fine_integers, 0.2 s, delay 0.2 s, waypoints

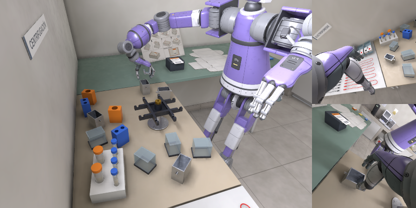R 369 -383 116, 0 1 -100, -96 29 0, 59, tips 15 10 124, 24 84 126, 6 84 125, -10 40 66. L 406 369 357, 0 0 -100, -100 0 0, 96, tips 15 12 123, 21 -106 124, 4 -106 125, -13 -107 122. Base. Camera 896 578 657, -44 -70 -56, -84 54 0
36912,-38257,11635,-18675,25147,82,5924,1481,957,12430,2402,8408,12551,626,8353,12516,-978,4039,6593,40615,36931,35672,22214,-22213,7,9600,1509,1200,12309,2107,-10566,12423,400,-10620,12530,-1252,-10690,12154,0,0,0

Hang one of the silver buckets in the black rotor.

36782,-38842,9965,-19588,24538,12,5931,1482,967,12432,2310,8424,12515,580,8275,12488,-975,4043,6524,40657,36888,35645,22206,-22211,4,9600,1509,1200,12309,2107,-10565,12424,400,-10620,12530,-1252,-10689,12154,0,0,0
